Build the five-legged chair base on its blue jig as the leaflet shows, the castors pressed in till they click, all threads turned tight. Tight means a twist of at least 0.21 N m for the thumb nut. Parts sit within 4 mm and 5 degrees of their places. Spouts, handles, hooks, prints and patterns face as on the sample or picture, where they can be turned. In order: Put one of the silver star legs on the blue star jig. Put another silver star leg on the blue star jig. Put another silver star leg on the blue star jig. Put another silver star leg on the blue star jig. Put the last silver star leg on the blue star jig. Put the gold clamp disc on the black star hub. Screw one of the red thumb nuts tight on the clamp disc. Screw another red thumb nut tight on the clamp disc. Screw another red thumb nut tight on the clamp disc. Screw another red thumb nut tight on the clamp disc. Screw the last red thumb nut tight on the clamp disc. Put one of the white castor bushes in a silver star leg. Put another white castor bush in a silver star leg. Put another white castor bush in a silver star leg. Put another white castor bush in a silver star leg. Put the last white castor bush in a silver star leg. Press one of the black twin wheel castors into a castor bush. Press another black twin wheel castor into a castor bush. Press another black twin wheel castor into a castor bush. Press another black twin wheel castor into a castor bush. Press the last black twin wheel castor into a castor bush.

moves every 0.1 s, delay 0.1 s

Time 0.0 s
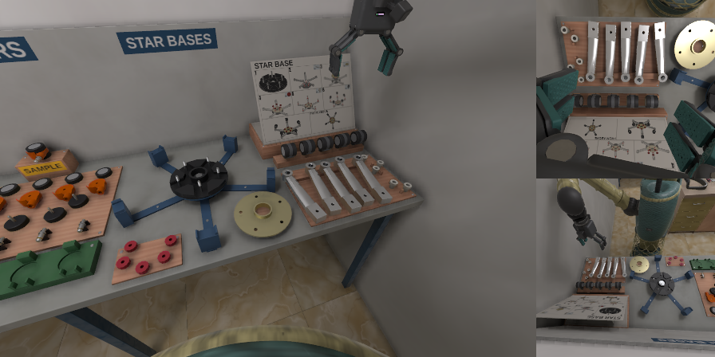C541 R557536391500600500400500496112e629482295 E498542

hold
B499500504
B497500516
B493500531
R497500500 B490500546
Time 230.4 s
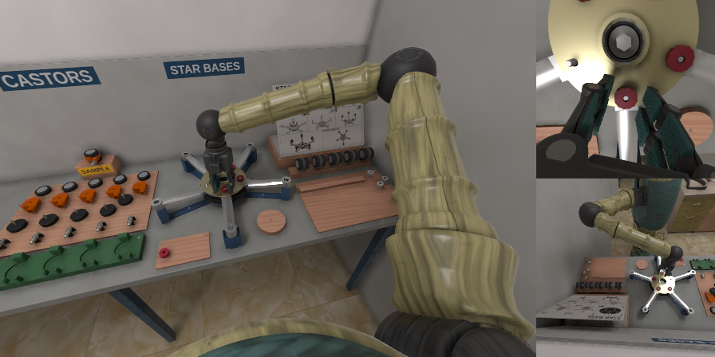C541 R464627388501600500600499502040e578535377 E476542

R500500499500452500500e504509502
R500504500500463500500
R499508500500477500500
R500506500500489500500
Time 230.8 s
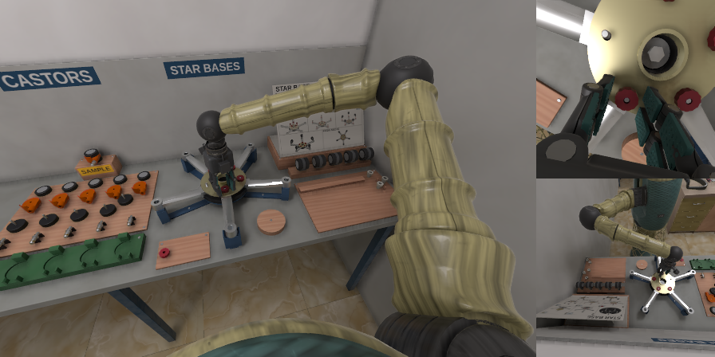C541 R464628388500600500578500563040e579539379 E476542

hold
hold
R499500500500500500477
R499500500
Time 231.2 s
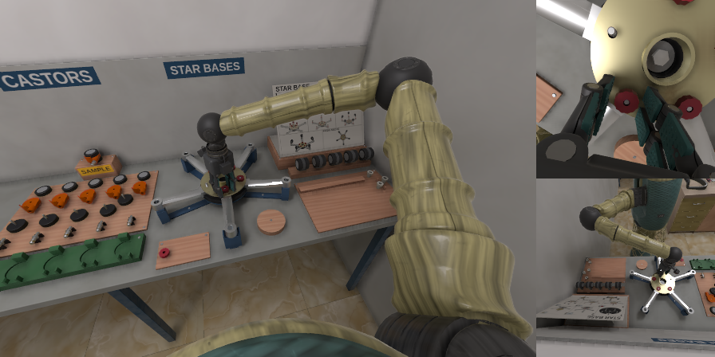C541 R464629388500600500576500565040e579539379 E476542

hold
hold
R499499499500504501500e503502500
R499499499500522501500e501500500
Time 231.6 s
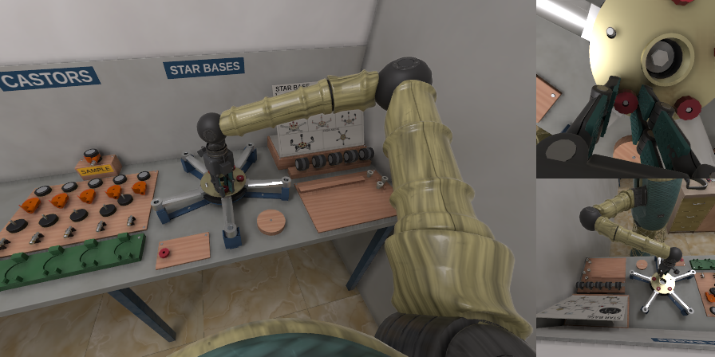C541 R464629388500600500578500563026e579540379 E476542

R499499499500541500500
R499499499500550500500e498492498
R499499499500552500500
R499499499500552500500e498491498
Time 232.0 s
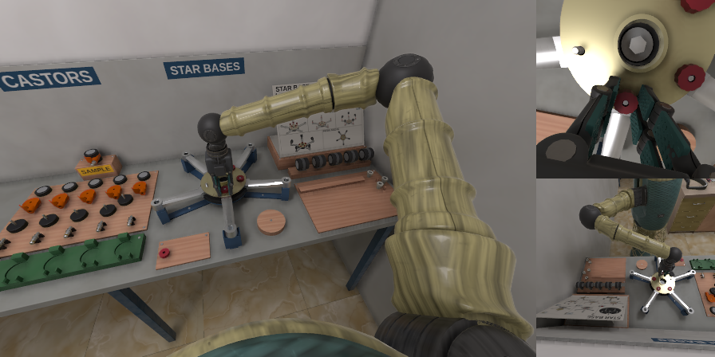C541 R464629388500600500600500509026e579538378 E476542

R499499499501551500500
R499499499501551500500e497491498
R499499499500551500500
R499499499500552500500e496490497
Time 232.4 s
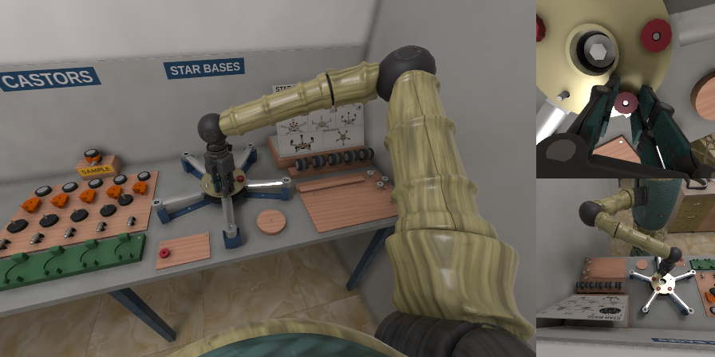C541 R464629388500600500570500428026e577533377 E476542

R499499499500551500500
R499499499500551500500e496489497
R499499499501551500500
R499499499501551500500e495488496
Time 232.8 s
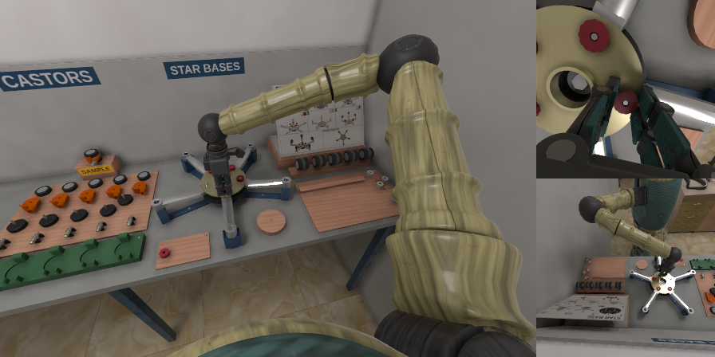C541 R464629388500600500508500400026e575529376 E476542

R499499499500551500500
R499499499500551500500e494487496
R499499499500552500500
R499499499500551500500e492485495
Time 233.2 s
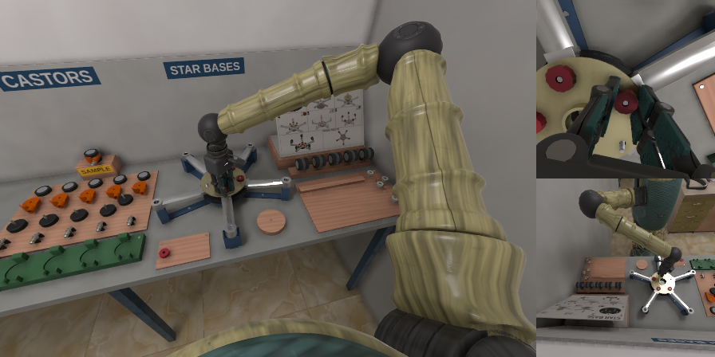C541 R464629388500600500428500430026e572521374 E476542

R499499499500551500500e492487495
R499499499500551500500e491485494
R499499499500551500500e490483493
R499499499500551500500e489482492
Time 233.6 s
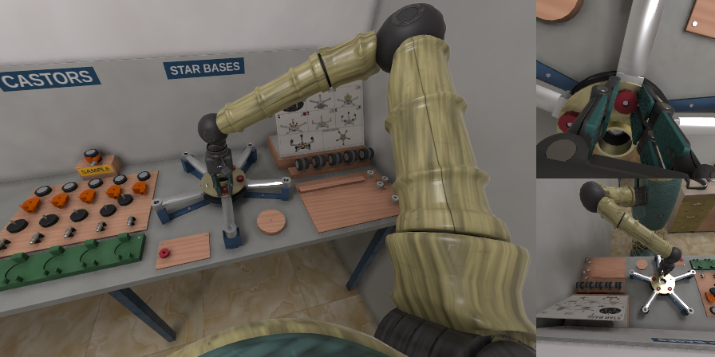C541 R464630388500600500400500501026e568515371 E476542

R499499499500552500500e488481491
R499499499500553500500e486480491
R499499499500553500500e485480490
R499499499500555500500e483478488
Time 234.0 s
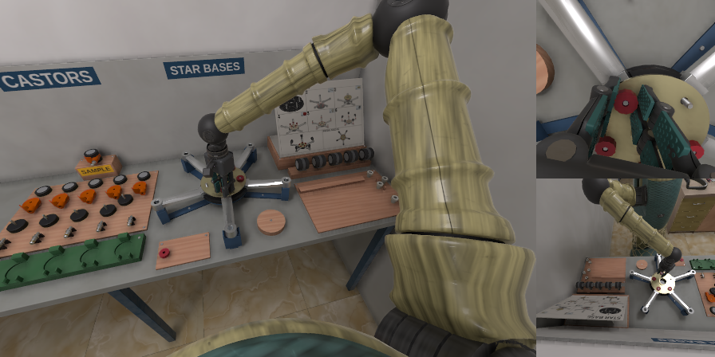C541 R464630388500600500425500566026e564509368 E476542

R500499499500554500500e482478487
R500499499500550500500e481479487
R500499499500532500500
hold
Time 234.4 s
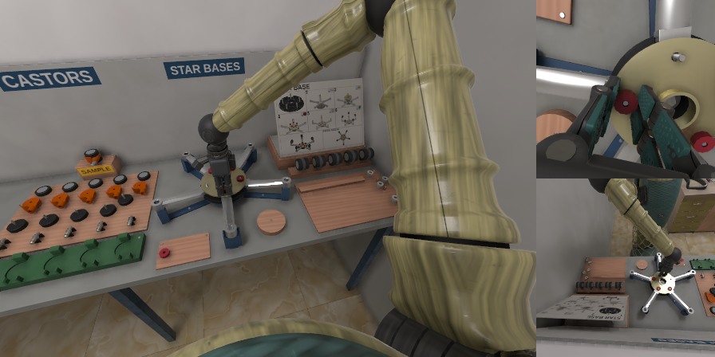C541 R464630388500600500490500600026e556498362 E476542

hold
R500499499500502500500
hold
hold
R500499499500501499514
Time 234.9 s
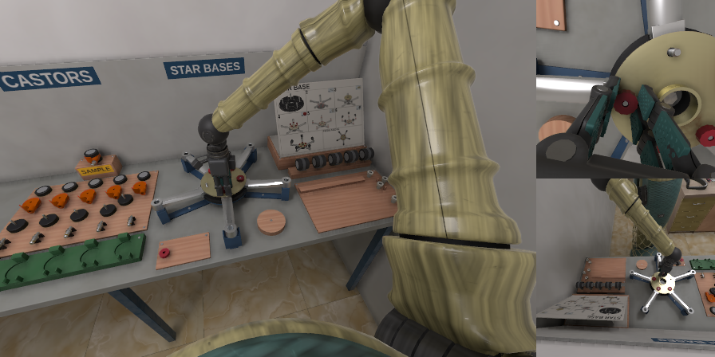C541 R464630388500600500493500600026e555498362 E476542

hold
R500498499500500500500
R500499500
R500499500500499500500
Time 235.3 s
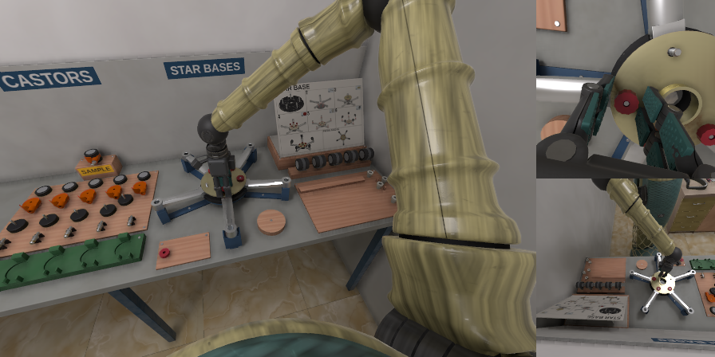C541 R464630388500600500494500600040e555498362 E476542

R499496500500492500500e506504502
R499492500500483500500e512507504
R501494500500468500500e515513508
R501498500500454500500e517519512
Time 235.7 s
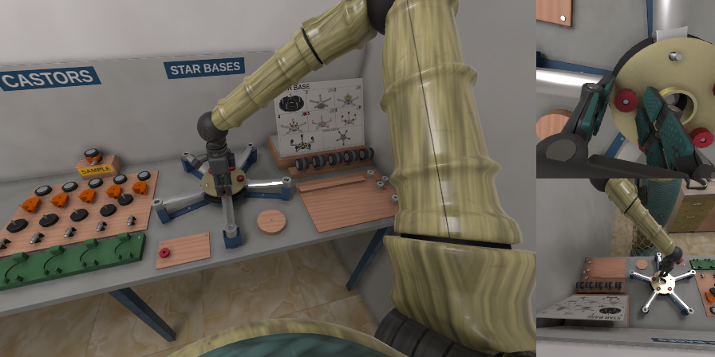C541 R464627388500600500475500597040e559500364 E476542

R499501499499447499500e517522513
R499500500500446499500e516523512
R500500500500447500500
R500500499499447500500e514520510
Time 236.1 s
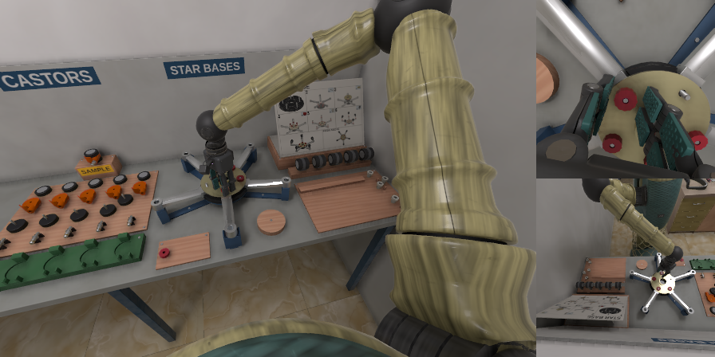C541 R464627388501600500413500550040e566510369 E476542

R499500499499446500500
R499501500500447500500e511519508
R500500500500448500500
R500500499500449500500e509518507
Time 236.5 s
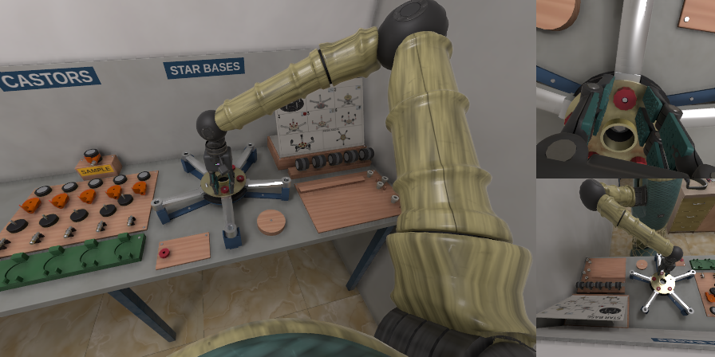C541 R464627388500600500402500481040e570516372 E476542

R499499500500450500500
R500501500500449500500e508515505
R500500499500449500500
R500500499499449500500e506514505
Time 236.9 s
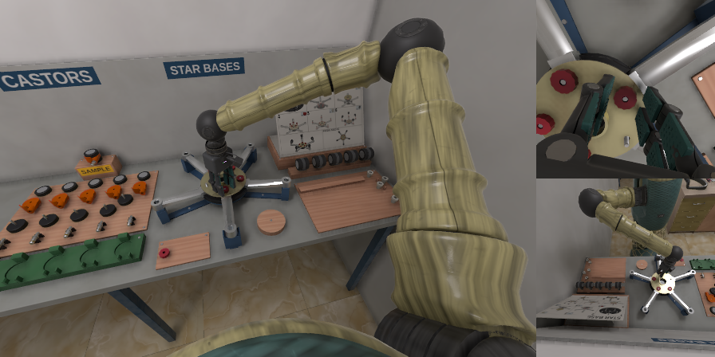C541 R464627388500600500444500417040e574523374 E476542

R500502500500460500500
R500508500500473500500e502511504
R499507499500486500500e501508503
R499503499500495500500
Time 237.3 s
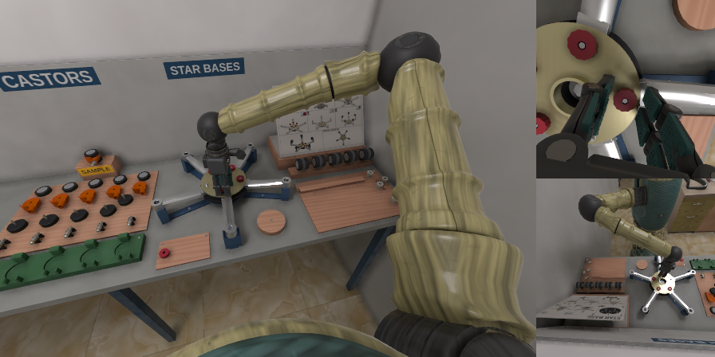C541 R464629388500600500502500400040e575528376 E476542

hold
R500499500500500500477
hold
hold
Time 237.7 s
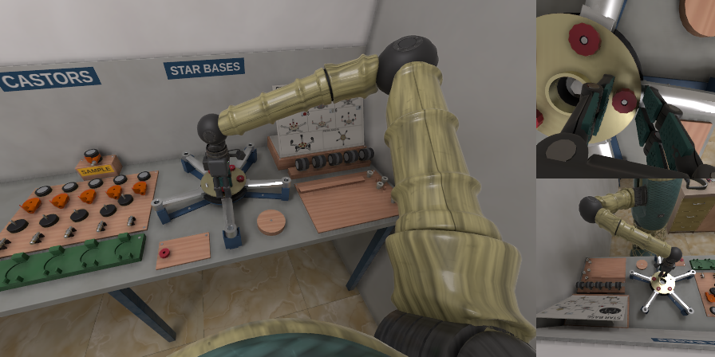C541 R464629388500600500506500400040e575529376 E476542

hold
R500500498500501500500
R500500499500511500500
R500500499500525500500e498494498
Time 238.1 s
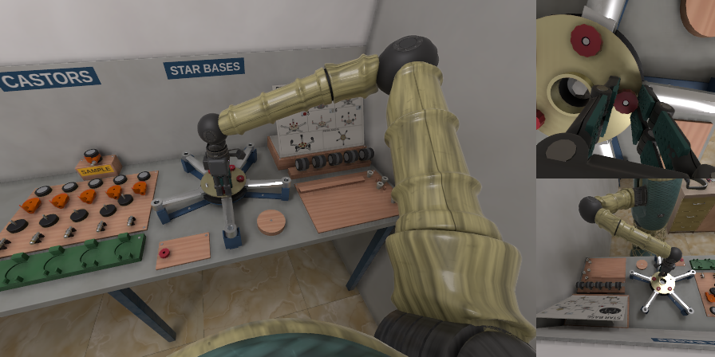C541 R464629388500600500506500400026e576529376 E476542

R499499499500533500500
R499499499500536500500e496491497
R499499499500527500500
R499499499500515500500
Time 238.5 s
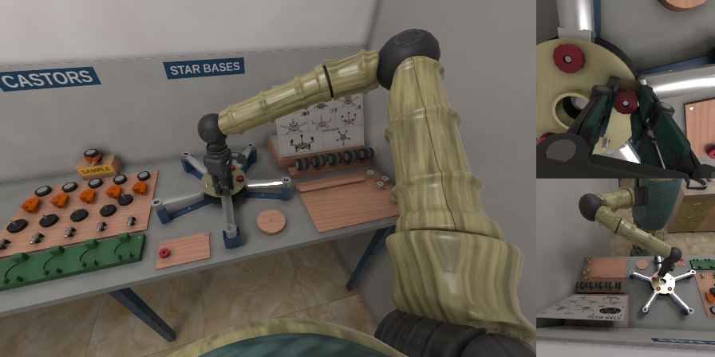C541 R464629388500600500463500407026e574526375 E476542

hold
hold
R499499499500504500510
R500499499500503500506
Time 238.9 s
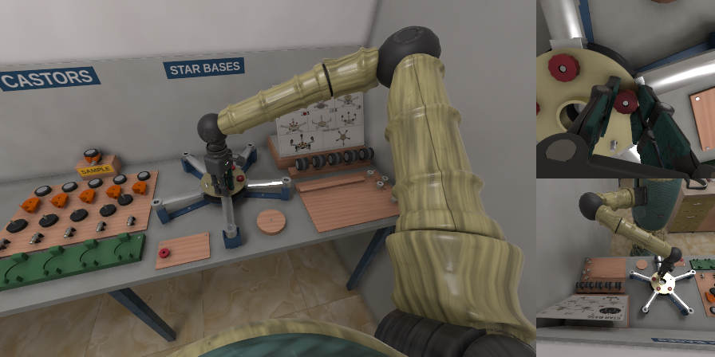C541 R464629388500600500458500409026e574525375 E476542

hold
hold
R499495499
R499489499500499500500
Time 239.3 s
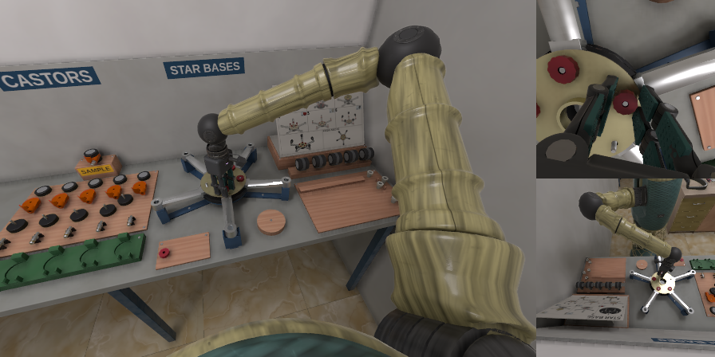C541 R464629388500600500456500410032e574525375 E476542

R496483496500495500507e502495498
R489482486500489500500e496495499
R482486477500485500500e488495500
R478493473500483500500e482496501
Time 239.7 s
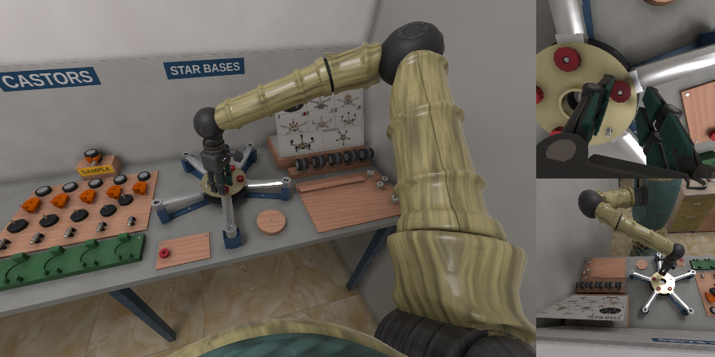C541 R461623385500600500464500407039e573523374 E476542

R477498472500482500500e478498502
R478502471500482500500e477500503
R477504471499482500500e475501503
R477505471499482500500e475503503
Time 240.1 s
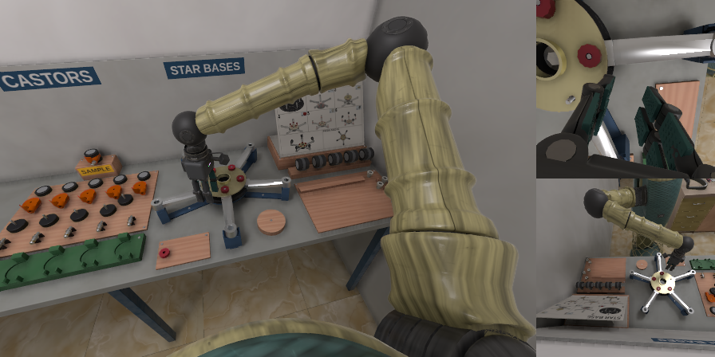C541 R452622373500600501490501400039e564522375 E476542

R477506472500482500500e475504503
R477505472500482500500e474503503
R478506472500483500500e474504502
R478507472500483501500e473505501
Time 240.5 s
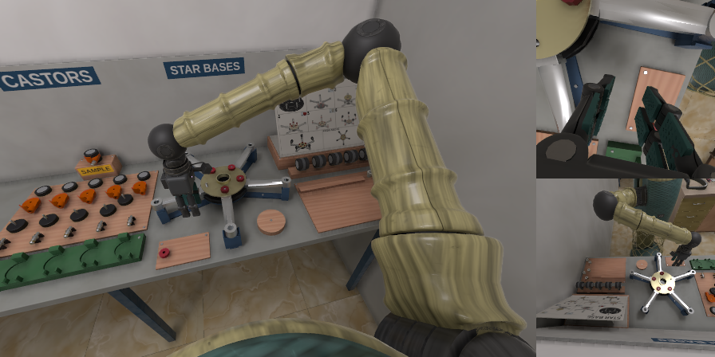C541 R442624360500600500518500402039e552523376 E476542

R478507472500482501500e473505501
R478507472499482500500e471505500
R478508472499482500500e471507500
R478510473500482500500e471508500
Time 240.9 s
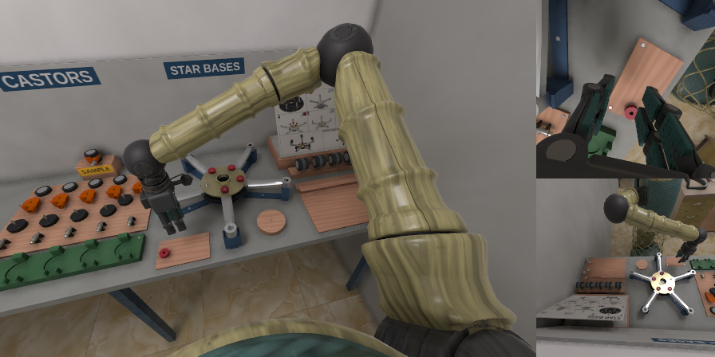C541 R431628346500600500548500412039e536525377 E476542

R480511476500484500500e472508499
R485511481500486501500e478509499
R491509488500490501500e488508501
R497505495500495500500e495505501
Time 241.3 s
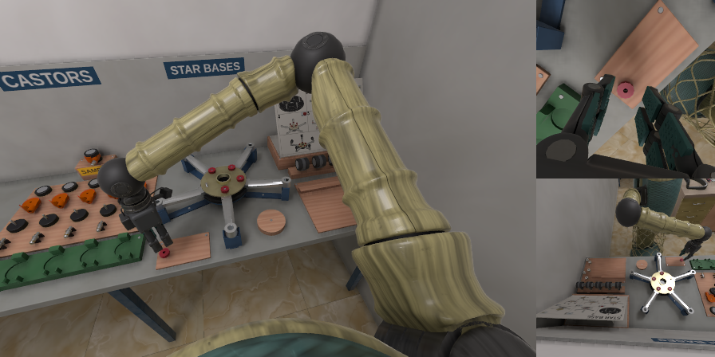C541 R424632338500600500565500424039e528528376 E476542

Re498502500
hold
hold
R501507500
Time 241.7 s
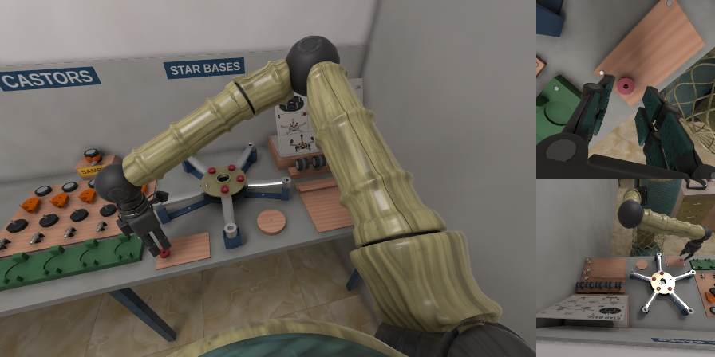C541 R423633336500600500569500427039e526529376 E476542

R501516501
R500523501
R500526500e494515504
R500523500e495515504
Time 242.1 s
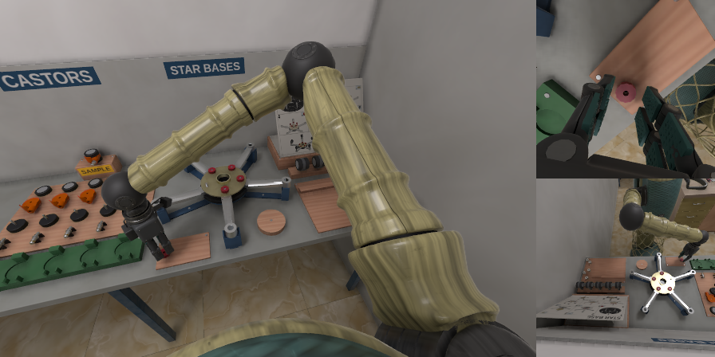C541 R423641337500600500569500427039e524532377 E476542

R500517500
R500508500
hold
hold
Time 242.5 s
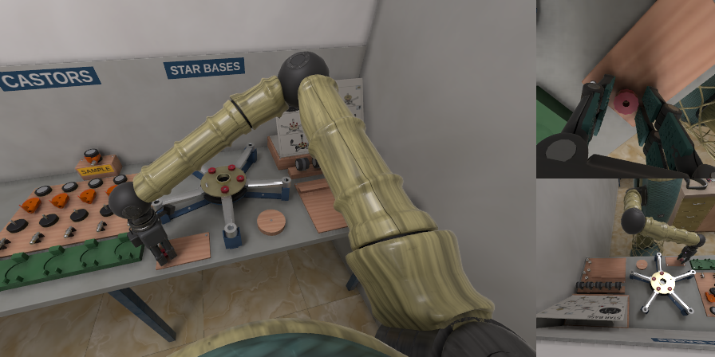C541 R423647337500600500569500427039e522536378 E476542

R500500500500500500478
hold
hold
hold
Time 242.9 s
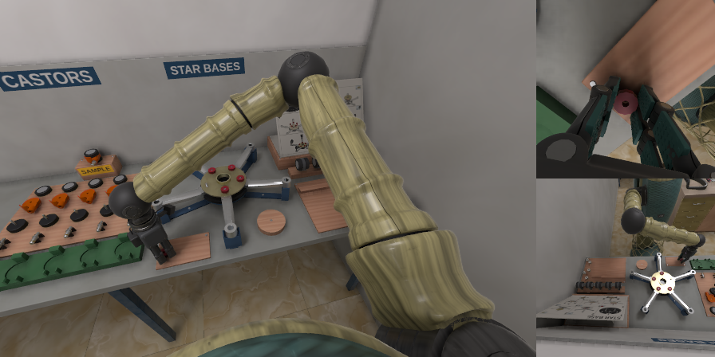C541 R423647337500600500569500427026e522536378 E476542

R500498500
R501491502500497500500
R503484506500492500500
R506481516500487500500e520496503
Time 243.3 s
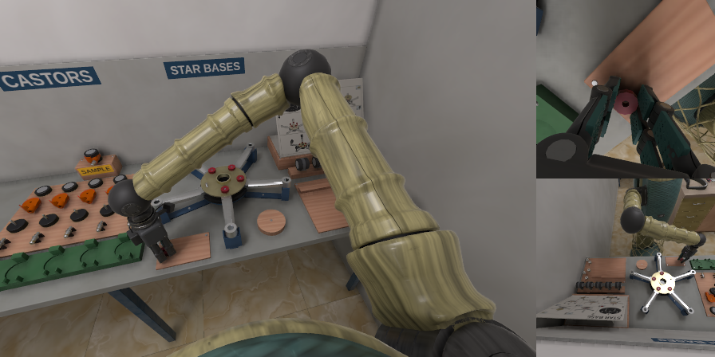C541 R423645338500600500571500430026e523535378 E476542

R509481524499483500500e526500505
R512483529499482500500e528500505
R512485530500482500500e526500504
R511486529501481500500e524501503
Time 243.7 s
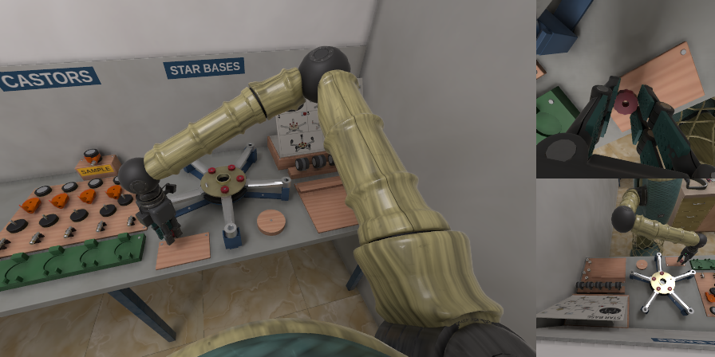C541 R428636350500600499588500453026e536534380 E476542

R511486529501481500500e523500502
R512487530500482500500e522501502
R512487531500482500500e521502502
R512487531500481499500e520503502
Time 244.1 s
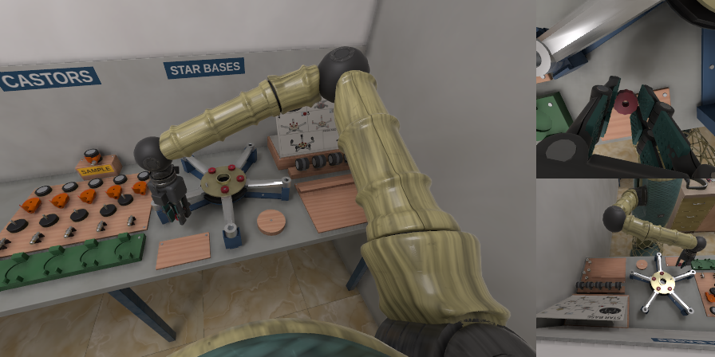C541 R433630364500600500598500480025e547535381 E476542

R511488530500481500500e519503501
R511487530501481500500e519504501
R512487530501482500500
R512487530500481500500
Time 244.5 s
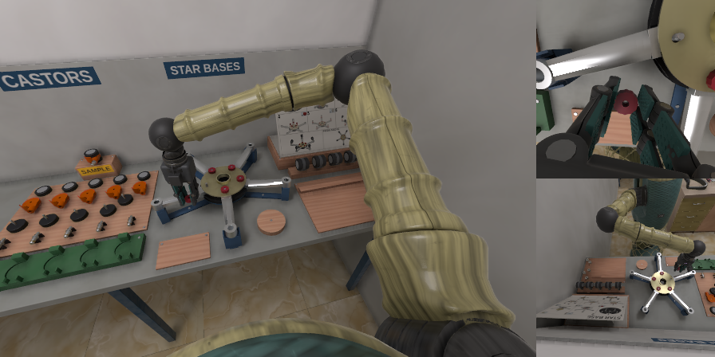C541 R439624377500600500600500509025e555537381 E476542

R511488530500481500500
R511487530500481499500
R511487529501482499500e512503500
R509490524501485500500
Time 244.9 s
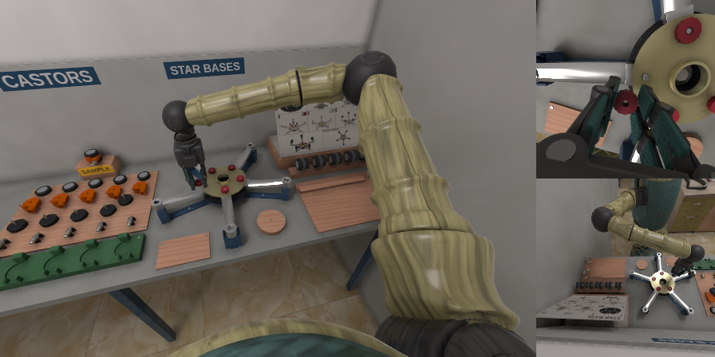C541 R443619389500600499594500534025e560537381 E476542

R507493517500485500500
R503496509500472500500e505505501
R500499503500461500500e503509502
R500500499500473500500
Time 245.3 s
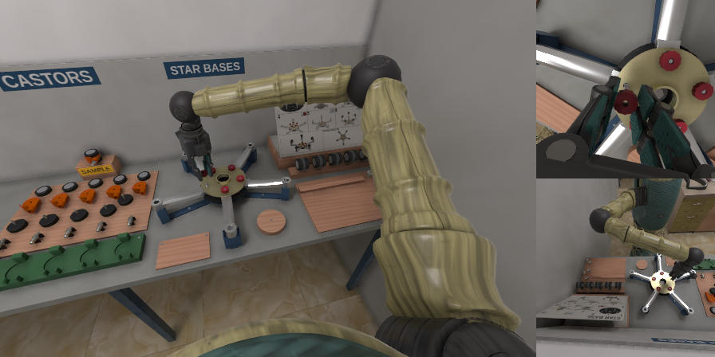C541 R446617396500600500575500566025e564539381 E476542

R500500499500491500500
hold
hold
R499506500
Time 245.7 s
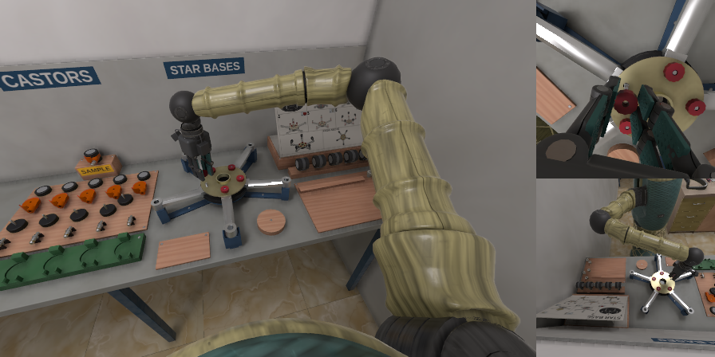C541 R446616395500600500564500577025e564540382 E476542

R499512500
R499516500
R500516500e498510503
R500512499
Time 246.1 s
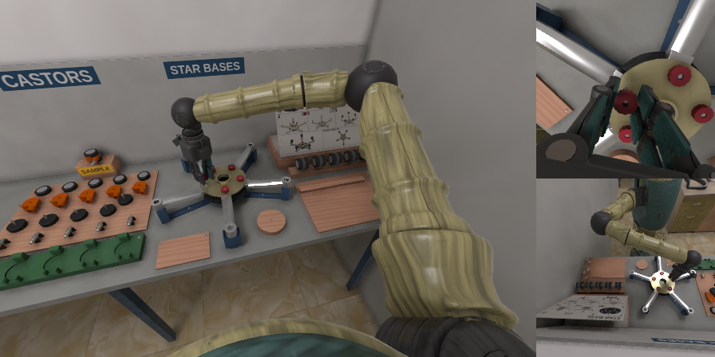C541 R445623396500600499564500577025e563543382 E476542

R500509500
R500510499
R499511499501503500500
R499508500501522500500e499500500
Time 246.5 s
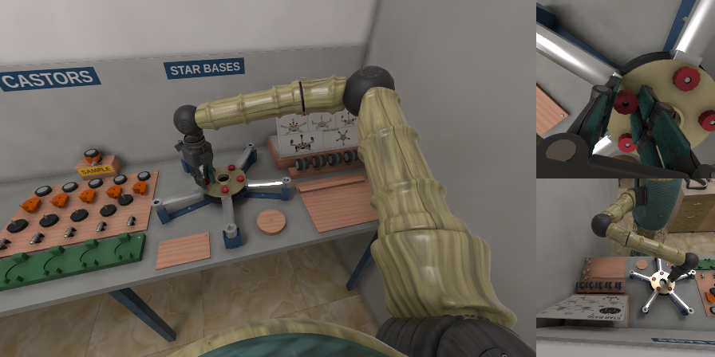C541 R445626396500600501565499576026e562545383 E476542

R500508500499541500500e498500500
R500508500499550500500e499497499
R500503500500552500500e498492498
R499500499500552500500
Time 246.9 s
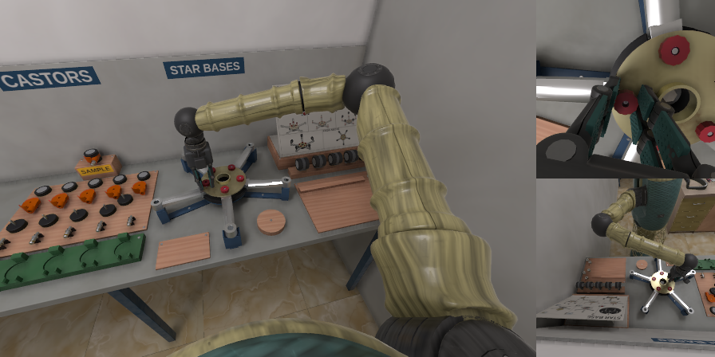C541 R446628396500600500599500516025e562542382 E476542

R499500499500552500500e498490498
R499500499501552500500
R500500499500552500500e497489497
R499500499500551500500e498490497
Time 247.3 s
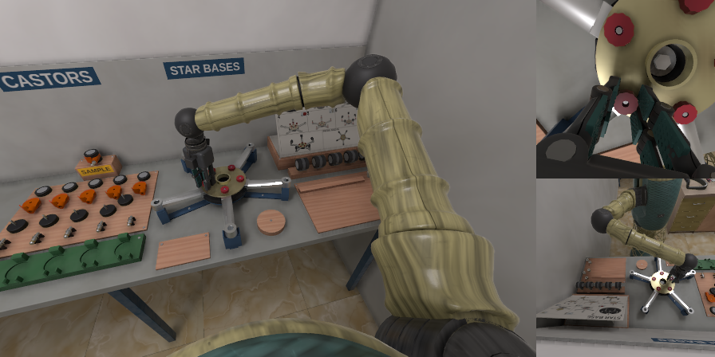C541 R446628396500600500580500440025e561538381 E476542

R499500499501551500500e497490497
R499500499500552500500
R500500499500551500500e496489497
R500500498501552500500
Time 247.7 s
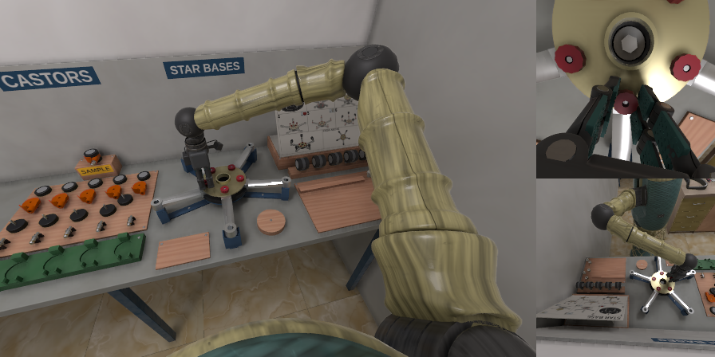C541 R446628396500600500524500403025e559534380 E476542

R500500498500552500500e494487496
R499500498500551500500
R499500498500551500500e493486495
R499500498500552500500e494487495
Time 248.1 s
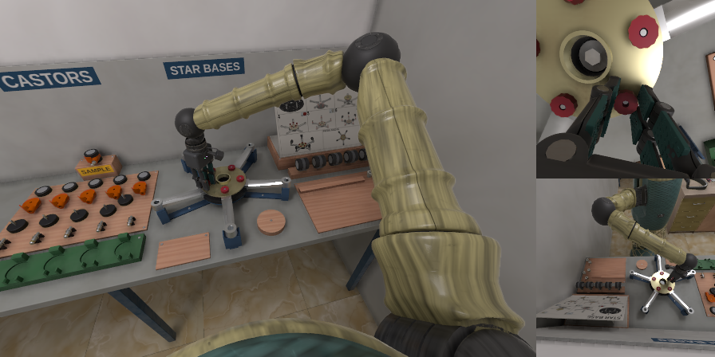C541 R446629395500600500449500414025e557528378 E476542

R499500498500552500500
R499500498500551500500e491484493
R499500498500552500500e491485493
R499500498500552500500
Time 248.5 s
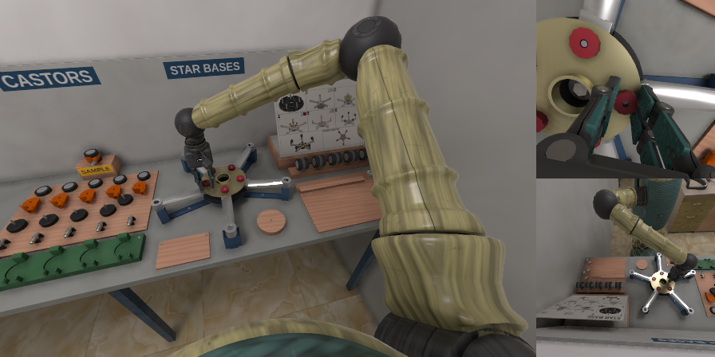C541 R446628395500600500401500487025e553520375 E476542

R499500498500552500500e488481491
R499500498500553500500e489482491
R499499499500554500500e486481490
R499499499500554500500
